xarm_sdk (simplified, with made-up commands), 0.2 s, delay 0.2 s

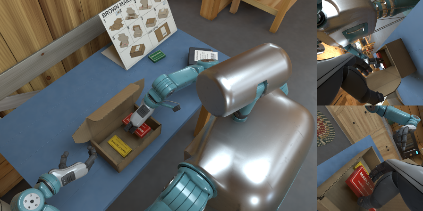R 415 65 911, 30 -2 -95, 4 100 -1, 51, tips 15 12 124, 21 77 125, 4 78 125. L 443 312 1013, 68 -60 -42, 66 75 0, 62, tips 15 -8 125, 21 -85 125, 4 -85 125. Base. Camera 25 437 1823, 35 -45 -82, -77 -64 3
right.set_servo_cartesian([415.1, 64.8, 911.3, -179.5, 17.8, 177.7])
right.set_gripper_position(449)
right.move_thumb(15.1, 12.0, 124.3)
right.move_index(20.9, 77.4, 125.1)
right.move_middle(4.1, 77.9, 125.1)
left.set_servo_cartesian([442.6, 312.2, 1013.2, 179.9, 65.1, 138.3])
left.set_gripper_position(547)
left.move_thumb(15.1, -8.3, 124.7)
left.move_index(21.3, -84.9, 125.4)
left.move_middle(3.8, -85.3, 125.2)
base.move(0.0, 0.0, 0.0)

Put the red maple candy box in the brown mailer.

right.set_servo_cartesian([425.3, 64.1, 846.6, -179.8, 18.1, 177.9])
right.set_gripper_position(317)
right.move_thumb(15.9, 24.1, 122.7)
right.move_index(20.7, 68.9, 124.0)
right.move_middle(4.2, 73.2, 124.1)
left.set_servo_cartesian([442.6, 311.6, 1013.4, 179.9, 65.2, 138.3])
left.set_gripper_position(549)
left.move_thumb(15.2, -8.1, 124.7)
left.move_index(21.3, -85.1, 125.4)
left.move_middle(3.8, -85.5, 125.2)
base.move(-0.2, 0.1, 0.0)
